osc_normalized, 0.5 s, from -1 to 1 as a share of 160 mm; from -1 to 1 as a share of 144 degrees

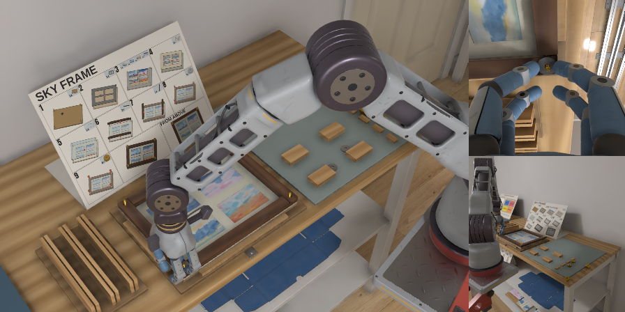R 709 447 856, 0 0 -100, -98 20 0, 16, tips 19 -16 147, 18 16 146, -18 15 147, -18 -15 147. Base. Camera 155 914 1919, 45 -53 -72, -76 -65 0

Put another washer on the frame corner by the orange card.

[-0.041, -0.279, 0.175, 0.001, -0.001, -0.105, 0.74, 0.000, 0.000, 0.000, 0.000, 0.000, 0.000, 0.000, 0.000, 0.000, 0.000, 0.000, 0.000, 0.000, 0.000, 0.000]
